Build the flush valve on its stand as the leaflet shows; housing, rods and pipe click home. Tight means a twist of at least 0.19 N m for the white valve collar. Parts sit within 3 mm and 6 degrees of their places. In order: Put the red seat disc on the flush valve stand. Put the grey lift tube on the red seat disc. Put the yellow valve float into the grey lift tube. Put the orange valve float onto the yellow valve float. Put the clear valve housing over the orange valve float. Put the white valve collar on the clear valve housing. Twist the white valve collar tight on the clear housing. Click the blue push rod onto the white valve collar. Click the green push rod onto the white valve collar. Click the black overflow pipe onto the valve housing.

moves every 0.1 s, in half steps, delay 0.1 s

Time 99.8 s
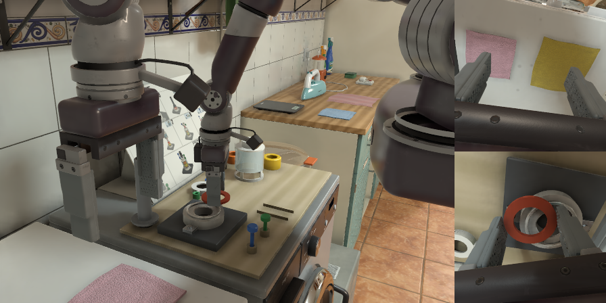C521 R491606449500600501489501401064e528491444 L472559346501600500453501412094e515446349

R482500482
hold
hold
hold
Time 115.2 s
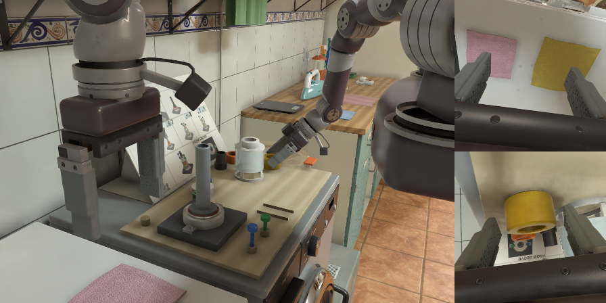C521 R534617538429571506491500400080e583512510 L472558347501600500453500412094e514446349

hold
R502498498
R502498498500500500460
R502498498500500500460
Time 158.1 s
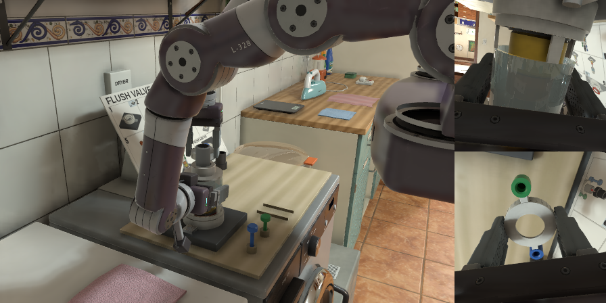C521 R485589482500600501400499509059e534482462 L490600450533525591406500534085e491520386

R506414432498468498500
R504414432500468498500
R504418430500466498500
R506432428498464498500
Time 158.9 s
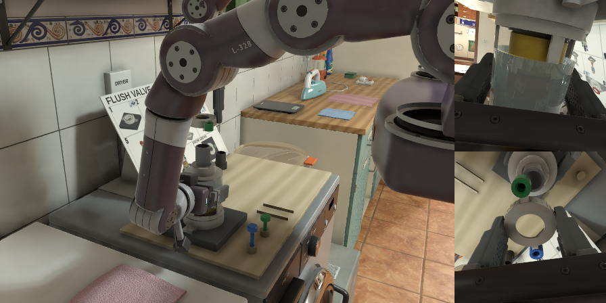C521 R487564453500600501408501461059e540463444 L490600450533525591406500534085e491520387

R504528466500478500500
R502516484500452500500
R502504496498422500500
R502498500498408500500
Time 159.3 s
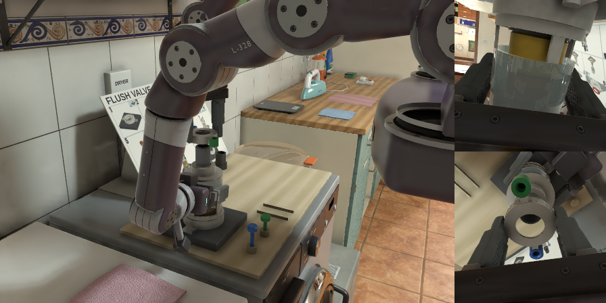C521 R487569446500600501423501436059e539465441 L490600450533525591406500534085e491520387

R502498500500406500500
R502498500500406500500
R502498500500406498500
R502498500500406498500
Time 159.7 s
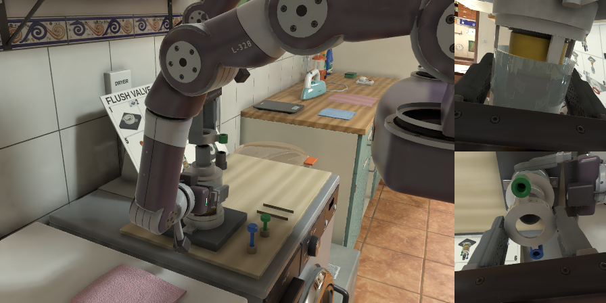C521 R487569446500600500481500402059e539465441 L490600450533525591406500534085e491520387

R500500500498404500500
R502500500498404500500
R502498502500406500500
R502498500500406500500
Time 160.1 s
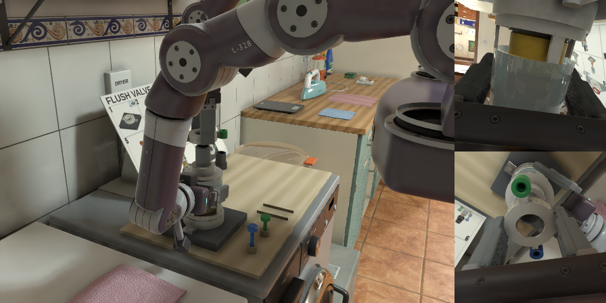C521 R487569446500600500548500412059e539465441 L490600450533525591406500534085e491520387

R502498500500412500500
R502500500500442500500
hold
hold
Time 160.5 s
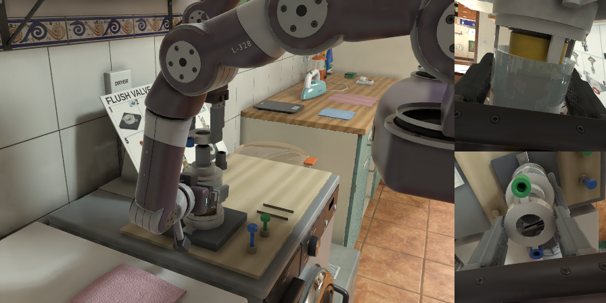C521 R488569446500600500585500447059e539465441 L490600450533525591406500534085e491520387

R500498500500500500500
hold
hold
R502500502
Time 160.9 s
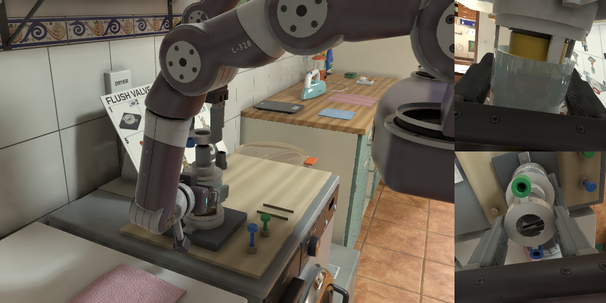C521 R487569446500600500585500448059e539465441 L490600450533525591406500534085e491520387

R504504502500498500500
R504514502
R502522500
R500526500
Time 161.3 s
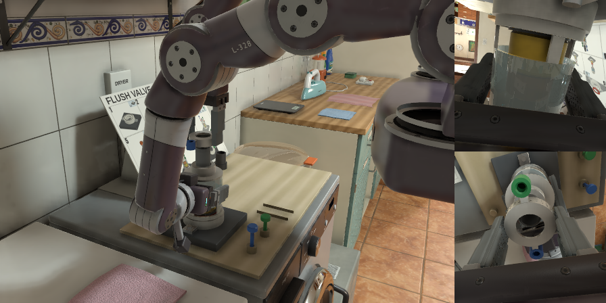C521 R488572446500600500586500448059e538467442 L490600450533525591406500534085e491520387

R502526500
R502528500
R500528500
R502530500
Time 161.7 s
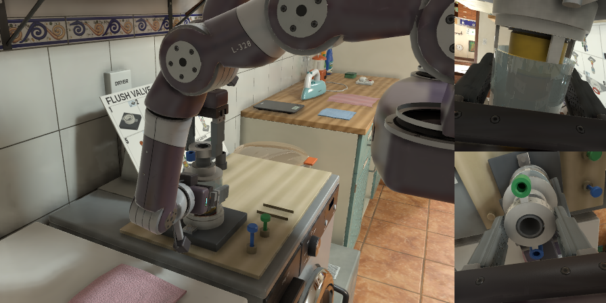C521 R487578446500600500586500448059e536471442 L490600450533525591406500534085e491520387

R504530500
R502526502
R502520502
R500510500
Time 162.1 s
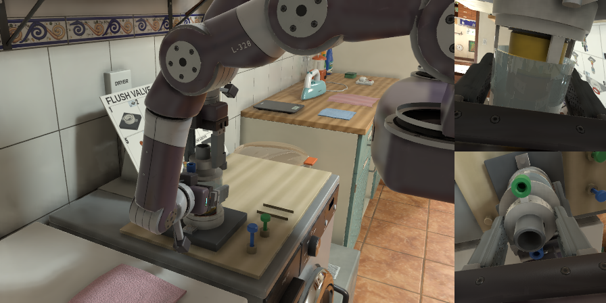C521 R488584447500600500586500448059e534474442 L490600450533525591406500534085e491520387

hold
hold
R500500500500544500500
R500500500500588500500
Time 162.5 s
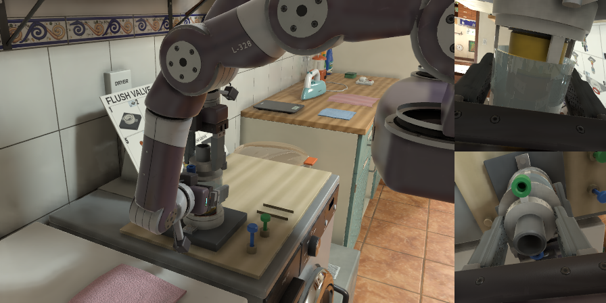C521 R488584447500600500579500439059e534475442 L490600450533525591406500534085e491520386

R500500500500610500500
R500500500500612502500
R500498500500612502500
R500498500502610502500
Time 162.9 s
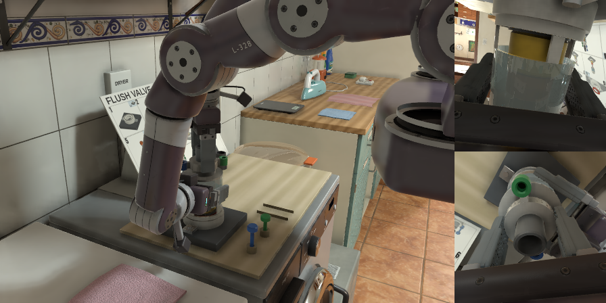C521 R488584447500600500512500401059e534475442 L490600450533525591406500534085e491520386

R502498500502610500500
R502498500502610500500
R502498500502610500500
R502498500502610500500
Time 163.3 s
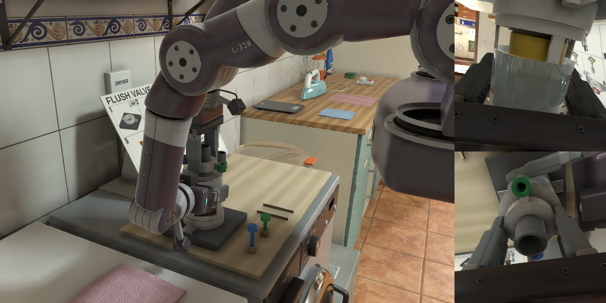C521 R488584447500600499437499423059e534475442 L490600450533525591406500534085e491520386

R502498500502610500500
R502498500502610500500
R500498500502610500500
R500498500502610498500
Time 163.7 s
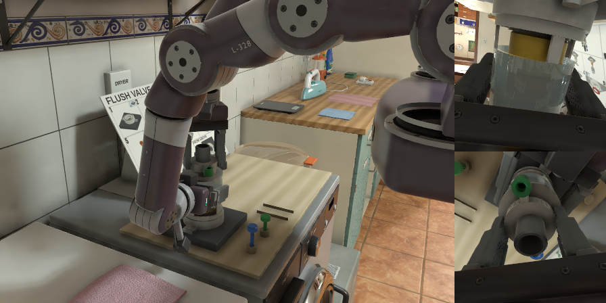C521 R488585447499600500400499492059e534475442 L490600450533525591406500534085e491520386

R500498500502612498500
R500498498502612498500
R500498498502610500500
R500498498500610500500
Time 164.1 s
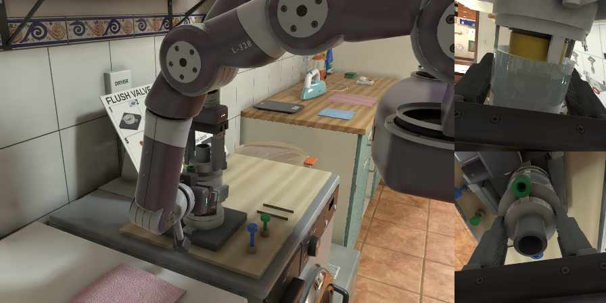C521 R488585447500600500425500567059e534475442 L490600450533525591406500534085e491520386

R500498498500610500500
R500498500500602500500
R500498500500566500500
hold
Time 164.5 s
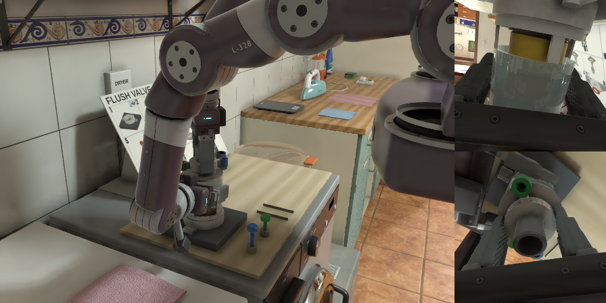C521 R488585447501600500484500599059e534476442 L490600450533525591406500534085e491520386

hold
hold
R500498500500500500516
hold
hold
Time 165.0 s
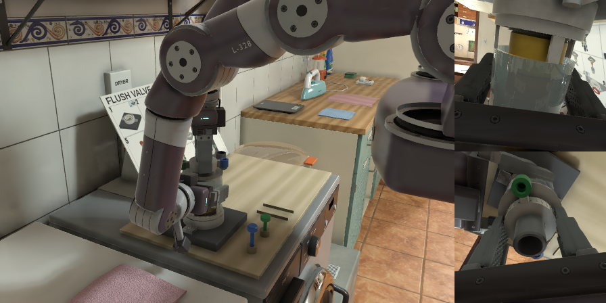C521 R487585447500600500486500599075e534476442 L490600450533525591406500534085e491520386

hold
R502490500
R502476500
R502470500
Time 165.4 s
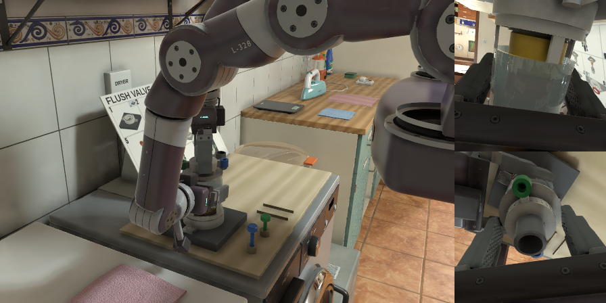C521 R487582446501600500485500599075e534474442 L490600450533525591406500534085e491520387

R502472500
R502480500500476500500
R502490500500434500500
R502498500500404500500
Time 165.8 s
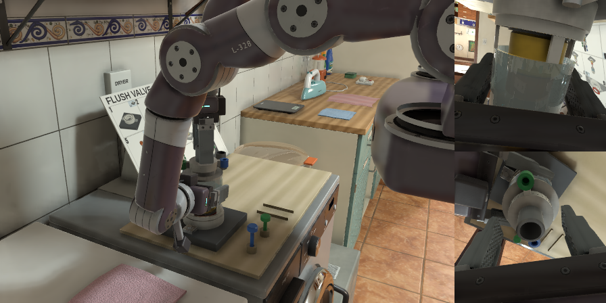C521 R487578446500600500465500594075e536471442 L490600450533525591406500534085e491520387

R502500500500394500500
R502500502498392500500
R502498502498392498500
R502498500500392498500
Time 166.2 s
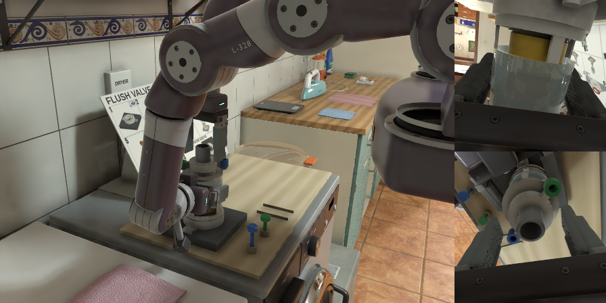C521 R488579447500600500409500542075e536471442 L490600450533525591406500534085e491520387

R500498500500392500500
R500500500498392500500
R502500500498394500500
R502500500500394500500
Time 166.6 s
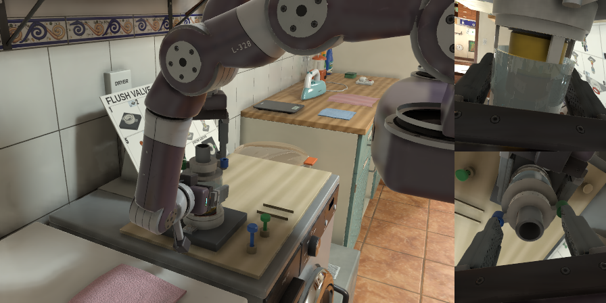C521 R487579446500600500406500466075e536471442 L490600450533525591406500534085e491520387

R502498502500392500500
R502498500500392498500
R502498500498392498500
R502500500498394498500
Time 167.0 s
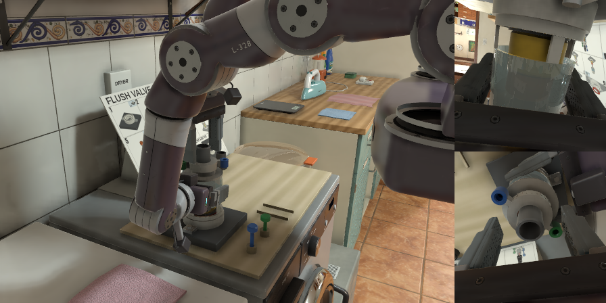C521 R487579446500600500458500409075e536471442 L490600450533525591406500534085e491520387

R502500502500394500500
R502498500500392500500
R502498500500392500500
R502506500498416500500
